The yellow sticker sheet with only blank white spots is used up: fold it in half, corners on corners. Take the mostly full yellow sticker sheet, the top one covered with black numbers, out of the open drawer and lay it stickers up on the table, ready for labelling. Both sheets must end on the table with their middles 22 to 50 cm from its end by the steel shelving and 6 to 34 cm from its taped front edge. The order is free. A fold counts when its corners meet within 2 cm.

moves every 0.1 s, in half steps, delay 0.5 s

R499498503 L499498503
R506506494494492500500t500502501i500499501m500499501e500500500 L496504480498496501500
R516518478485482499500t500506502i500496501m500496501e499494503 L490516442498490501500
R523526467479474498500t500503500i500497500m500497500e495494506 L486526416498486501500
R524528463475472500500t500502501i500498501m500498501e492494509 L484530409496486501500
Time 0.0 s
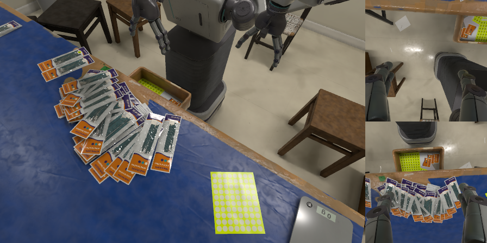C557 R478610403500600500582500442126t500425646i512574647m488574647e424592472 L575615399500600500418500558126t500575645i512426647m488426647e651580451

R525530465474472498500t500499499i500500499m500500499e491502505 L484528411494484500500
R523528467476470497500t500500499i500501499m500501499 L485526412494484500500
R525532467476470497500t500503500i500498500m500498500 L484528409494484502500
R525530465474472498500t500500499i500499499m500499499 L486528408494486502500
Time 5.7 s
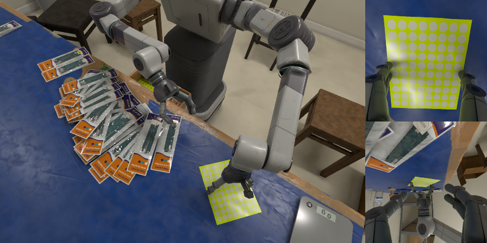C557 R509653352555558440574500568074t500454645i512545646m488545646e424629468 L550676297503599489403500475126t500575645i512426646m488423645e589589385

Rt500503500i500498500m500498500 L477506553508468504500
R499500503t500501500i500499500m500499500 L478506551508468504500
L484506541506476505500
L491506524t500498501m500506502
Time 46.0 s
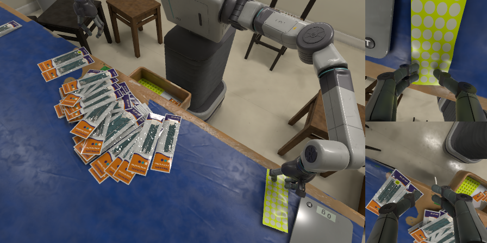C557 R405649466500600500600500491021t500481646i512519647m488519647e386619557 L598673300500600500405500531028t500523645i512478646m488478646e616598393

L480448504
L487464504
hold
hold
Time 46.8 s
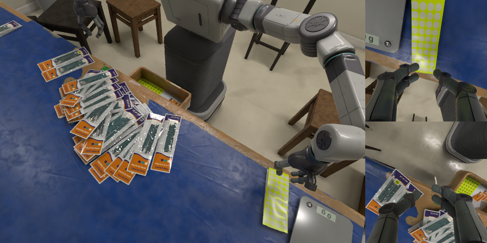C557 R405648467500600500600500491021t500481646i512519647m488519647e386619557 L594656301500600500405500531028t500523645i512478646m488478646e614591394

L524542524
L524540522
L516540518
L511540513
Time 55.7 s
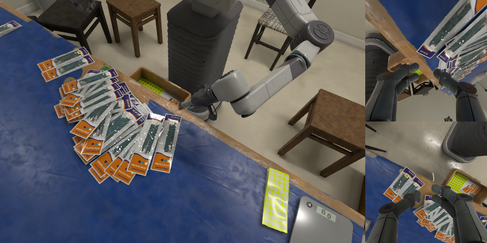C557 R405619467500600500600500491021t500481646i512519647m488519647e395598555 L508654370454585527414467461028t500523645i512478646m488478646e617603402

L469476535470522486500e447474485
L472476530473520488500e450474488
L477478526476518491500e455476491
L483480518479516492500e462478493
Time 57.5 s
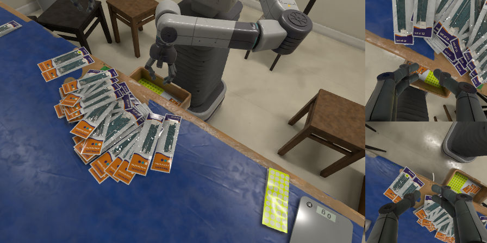C557 R405619467500600500600500491021t500481646i512519647m488519647e395598555 L487643391486599491403488519028t500523645i512478646m488478646e589590393

hold
Lt500501501i500499501m500499501
Lt500509503i500490503m500490503
Lt500525505i500472504m500475504
Lt500542502i500465503m500462503
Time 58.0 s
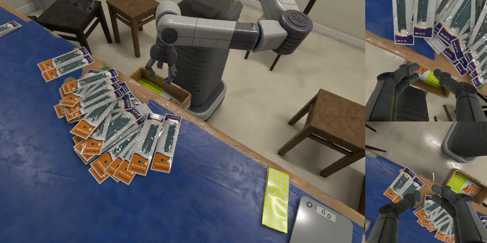C557 R405619467500600500600500491021t500481646i512519647m488519647e395598555 L487643390486599491403488519028t500523645i512478646m488478646e589590393

Lt500542497i500465499m500462499
Li500475496m500470495
Li500483496
Lt500505498i500489497m500492497
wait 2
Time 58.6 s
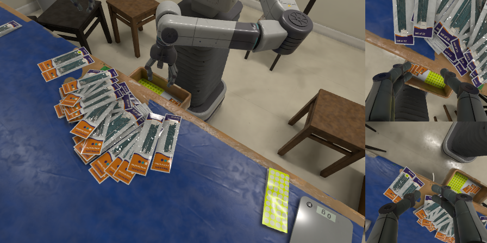C557 R405619467500600500600500491021t500481646i512519647m488519647e395598555 L487643390486599491403488519073t500546651i512455651m488456651e589590393

R529520491500504500500e499490496 L499504503t500498500i500502500m500502500
R555546483500510500500e496480495 L495510504t500497500m500503500
R567558479500512500500e495478491 L494514502t500495500i500505500m500505500
R567560479500512500500e498498480 L494516502t500497501i500501501m500502501
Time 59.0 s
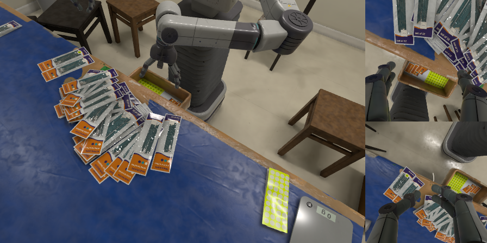C557 R405619467500600500600500491021t500481646i512519647m488519647e395598555 L487643390486599491403488519126t500574646i512428647m488427647e589590393

R564558478500512500500e502518472 L492512502t500494502i500504501m500504501
R566560477499512498500 L493512504t500497500i500503500m500504500
R566558477497512499500 L493512504i500503499m500503499
R567558479498510501500 L495512504t500497499i500504499m500503499
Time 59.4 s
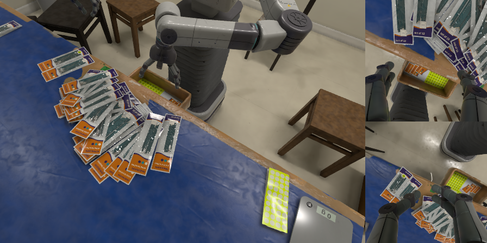C557 R410623465500600500599500488021t500481646i512519647m488519647e395595555 L486644391486599490403488519126t500572646i512429647m488429647e589590393

R567558479500510500500 L494512502t500498499m500503499
R565556479500512500500 L494512502t500495500i500506500m500505500
R566558477500512500500 L493514504t500494500m500505500
R564558478498512501500 L493514504t500495500i500506500m500505500
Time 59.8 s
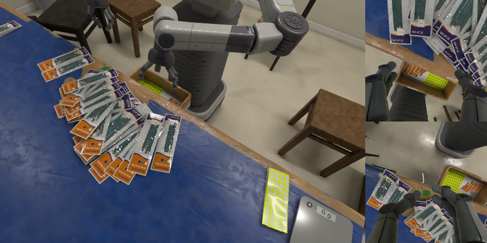C557 R425638460500600500598500478021t500481646i512519647m488519647e395599549 L484648391486599491403488519115t500567647i512434648m488434647e587592393

R564558478498512501500 L493514504t500493500m500505500
R564558478500512500500 L494514502t500492500i500506500m500505500
R564558478500510500500 L494512502m500505500
R562556478498508501500 L492512502t500493500i500506500m500505500
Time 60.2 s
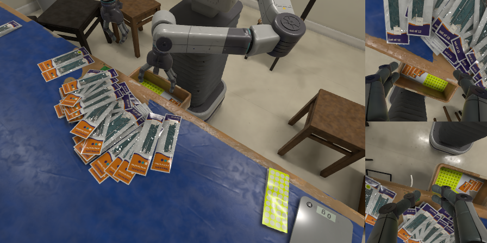C557 R437649456500600500596500471021t500481646i512519647m488519647e398605543 L483651391486599491403488519109t500564646i512437647m488438646e586593393

R556552478497506499500 L493512504m500505500
R552548477497506499500 L493512504t500494499i500506499m500505500
R545546475500504500500e526522462 L493512504m500505500
R542542474500502500500 L493514504t500499500i500505500m500506500
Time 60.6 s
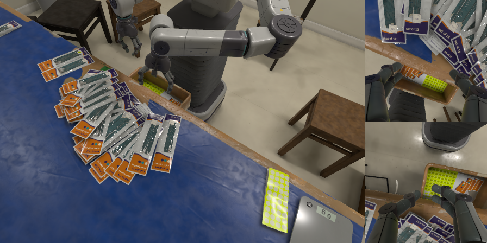C557 R450661451500600500593500463021t500481646i512519647m488519647e402613534 L481654392486599491403488519095t500556646i512443647m488444646e584594393

R540540473 L493514504t500496497i500506499m500505500
R537538478 L492514502t500498499i500506498m500505498
R521522487 L492512502t500493493i500506496m500505496
R510508497 L493512504t500497496i500505493m500506493
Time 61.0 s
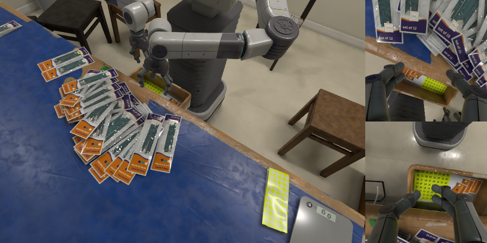C557 R462673446500600500591500458021t500481646i512519647m488519647e408621526 L480657392486599491403488519082t500549646i512449647m488449646e582596394

L493514504t500494493i500504493m500505493
L495516504t500496494i500504493m500505493
L497524503i500504493m500504493
L499528503t500498497i500505494m500505494
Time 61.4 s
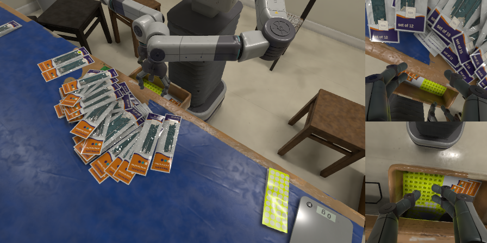C557 R470682440500600500590500457021t500481646i512519647m488519647e414625519 L478661392486599491403488519071t500544644i512456645m488455646e580597394

L499534503m500503495
L498534501t500499498i500503497m500503497
L501536502t500498496
L501532502t500496496
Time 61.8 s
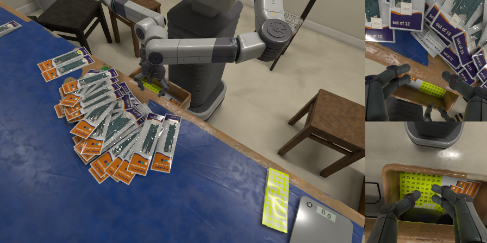C557 R471683440500600500590500457021t500481646i512519647m488519647e415626518 L477664392486599491403488519058t500538637i512463638m488463638e579599394

L501518502t500499501i500501499m500502499
Lt500499500i500499500m500501500
Lt500500501i500501500m500501500
Lt500499498i500499500m500499500
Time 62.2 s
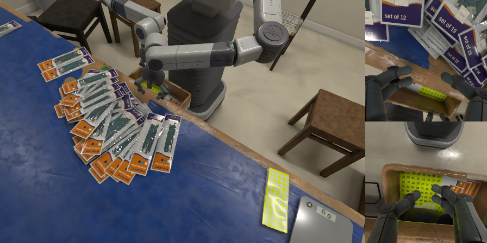C557 R471683440500600500590500457021t500481646i512519647m488519647e415626518 L476671392486599491403488519051t500536633i512468632m488468631e578601395

R501500502 L501498502
R499516503 L501500502t500499499
R499534503 L501502502
R499544503 L501504502
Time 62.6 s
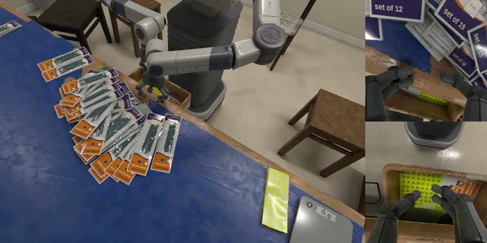C557 R471683440500600500590500457021t500481646i512519647m488519647e415625518 L476676392486599491403488519047t500533631i512469630m488470631e577603396

R499546503 L501504502
R497546503 L501504502
R499544503 L501502502
R499544503 L501502502
R499542503 Lm500500501
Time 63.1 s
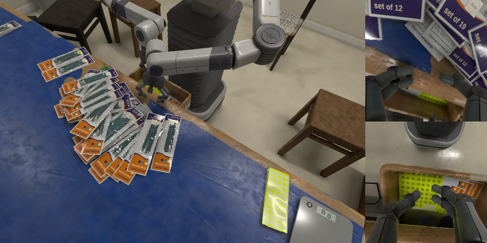C557 R471688440500600500590500457021t500481646i512519647m488519647e416627519 L476677392486599491403488519046t500532630i512469630m488469631e577604396

R499526503
hold
hold
hold
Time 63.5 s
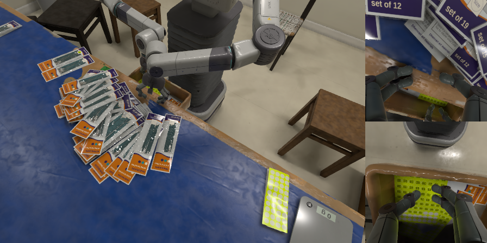C557 R470697440500600500590500457021t500481646i512519647m488519647e417630520 L476678392486599491403488519046t500532630i512469630m488469630e577604396

Lm500500502
hold
R500496500
Lm500499502
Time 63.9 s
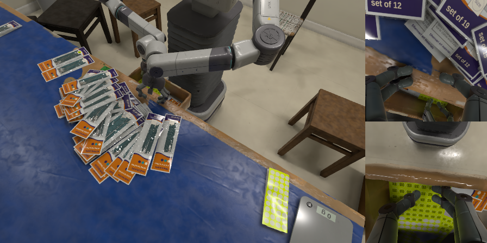C557 R470703440500600500590500457021t500481646i512519647m488519647e418632521 L476678392486599491403488519046t500532630i512469630m488469630e577604396

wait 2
R507498508 L501490502m500499502
R512498517 L501478502
R516498524 L501470502
R519498526 L501468504m500500499
R523498533 L502472506m500501499
R526498536e497502511 L502476508
R527498540e497502511 L504482511
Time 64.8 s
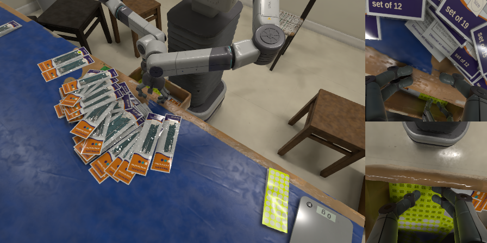C557 R471703441500600500590500457021t500481646i512519647m488519647e418632521 L476677392486599491403488519046t500532630i512469630m488469631e577604396

R530498541 L504484513
R530500543 L505488515
R530498543 L505488515
R527498540 L505490515
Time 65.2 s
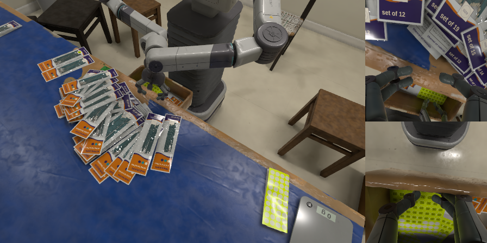C557 R475703447500600500590500457021t500481646i512519647m488519647e418633524 L476672393486599491403488519046t500532630i512469630m488469631e578602395

R526498536 L503490516
R522498529 L504490518
R517498522 L505490517
R511496515 L505490517
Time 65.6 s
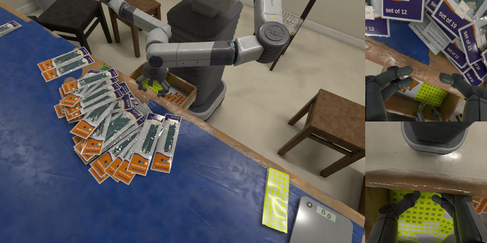C557 R480703454500600500590500457021t500481646i512519647m488519647e418634526 L477669395486599491403488519046t500532630i512469630m488469631e579601395

R505494509 L504492518
R498486501 L505494522
R494474495 L507498527
R490456495i500501500 L507504536e496498499
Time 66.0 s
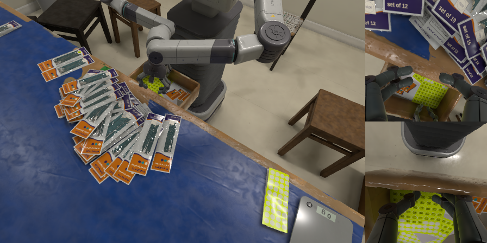C557 R484703461500600500590500457021t500481646i512519647m488519647e418636530 L478668399486599491403488519046t500532630i512469630m488469631e579600395

R485444499 L508510544
R480438504i500500499 L506514551
R478436509498496501500i500499500 L507516555
R472444517496488501500 L508518558
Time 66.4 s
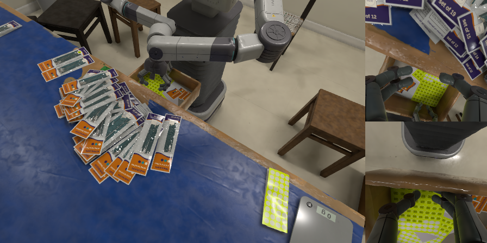C557 R485701461500600500590500457021t500481646i512519647m488519647e418635530 L479667403486599491403488519046t500532630i512469630m488469631e580600395

R462458527494480500500 L508520558
R454474533494472500500e460458553 L506526553
R446482536492466501500 L506530544
R447488538489464499500 L505536536
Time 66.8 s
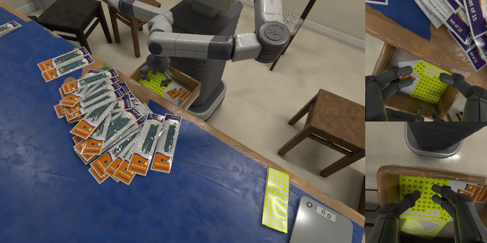C557 R481690461500600499590499457021t500481646i512519646m488519647e415632530 L479670411486599490403488519046t500532630i512469630m488469631e579601395

R446488540489464499500 L505544530
R446486540489464499500 L503550522
R449486537490466501500 L503550516
R464490526494476500500 L502536512
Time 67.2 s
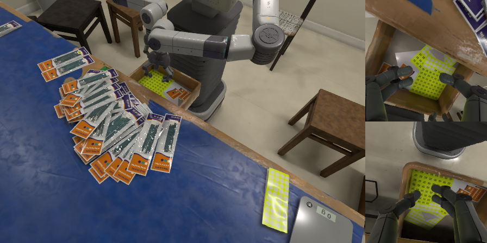C557 R473683466501600495596498472021t500481646i512518647m488519647e408625537 L481675422486599490403488519046t500532630i512469630m488469631e577604396

R483494514498488501500 L502518506
R491496505498494501500 L503508501
R493498504498494501500e505504515 L503508501
R502494499496492499500e519538521 L501506504
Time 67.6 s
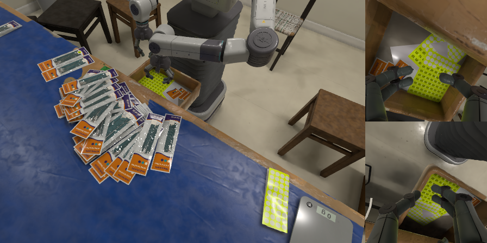C557 R461681474504599488600496498021t500481646i512518647m488519647e401616554 L481685427486599491403488519046t500532630i512469630m488469631e575608397

R510492497496490499500e540574527 L501506504
R503494501497492499500e556590539 L503506503
R485496513e567584552 L503504501
R482500516501498502500e567574546 L503508503
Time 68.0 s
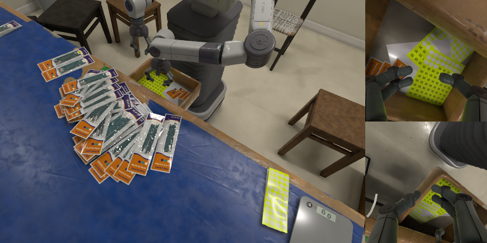C557 R457680476505599486600497508021t500481646i512518647m488519647e400611562 L481689428486599491403488519046t500532630i512469630m488469631e574611399

R488498510499496503500e562564529 L501508504
R493494504497494503500e559558521 L501506504
R490498509e561554521 L503508503
R483494512496490501500e596572524 L503504501
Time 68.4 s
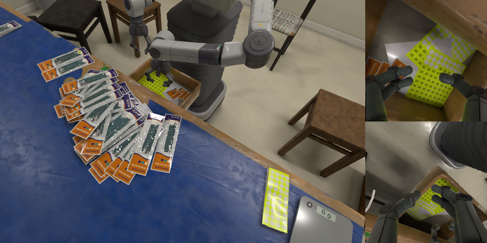C557 R457679476507598484599495514021t500481646i512518647m488519647e406622569 L481691429486599491403488519046t500532630i512469630m488469631e574612399

R473492519496482501500e643592526
R467492527494478502500e660586516 L501498502
R458492534492474502500e659570500
R451490537492468501500e640554485
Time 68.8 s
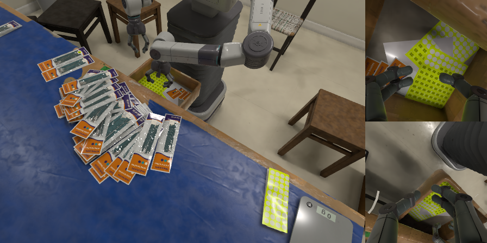C557 R454679478507598483598496517021t500481646i512518647m488519647e419636577 L481693429486599491403488519046t500532630i512469630m488469631e574613399

R445488538490464501500e599532481
R447486538490464501500e542510495
R462488527492474502500e505500503
R483492512
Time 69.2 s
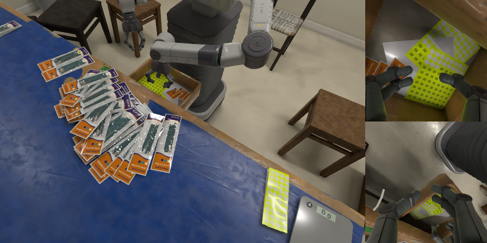C557 R448678482509598481596497529021t500481646i512518647m488519647e444651584 L481694430486599491403488519046t500532630i512469630m488469631e574613399

hold
hold
R502496499
hold
